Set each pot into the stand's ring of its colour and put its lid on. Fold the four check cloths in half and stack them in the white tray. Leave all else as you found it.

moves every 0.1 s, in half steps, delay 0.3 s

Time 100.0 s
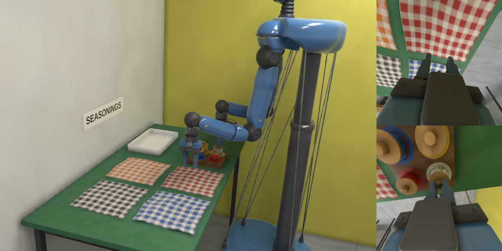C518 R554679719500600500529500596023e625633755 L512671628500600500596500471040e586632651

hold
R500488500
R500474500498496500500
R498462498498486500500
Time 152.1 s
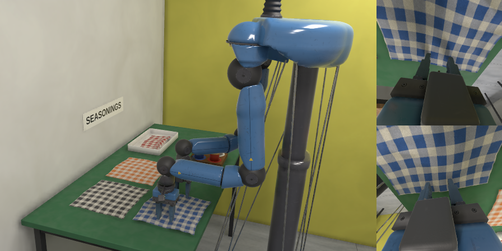C518 R503696599500600501405500531043e574632635 L488696551500600500595500469042e566632534

R500504500 L498506502500500500497
hold
hold
L500506502500500500509
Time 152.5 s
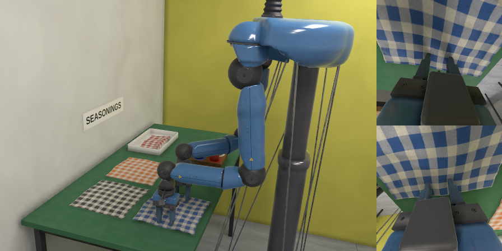C518 R503698598500600500405500531043e574632635 L488698551500600500595500469042e566632534

hold
L500506500
hold
hold
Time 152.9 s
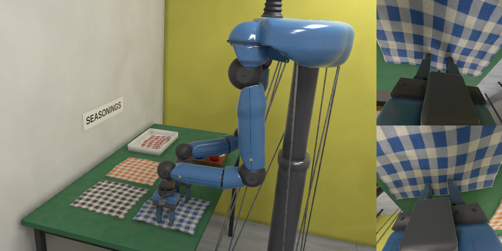C518 R503698598500600500405500531043e574632635 L488698551500600500595500469041e565632534

hold
R500504500500500500490 L500506500502500500490
R500504500500500500490 L500506500502500500490
R500504500500500500490 L500506500500500500490
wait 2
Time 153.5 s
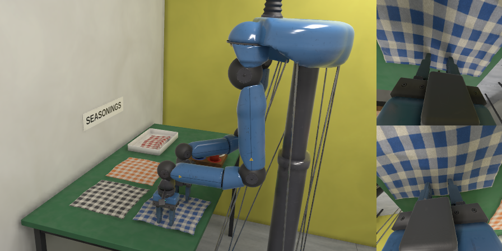C518 R503698598500600500405500531043e574632635 L488698551500600500595500469041e566632534

hold
R500504500500500500492 L498506502500500500494
hold
L500506500502500500494
hold
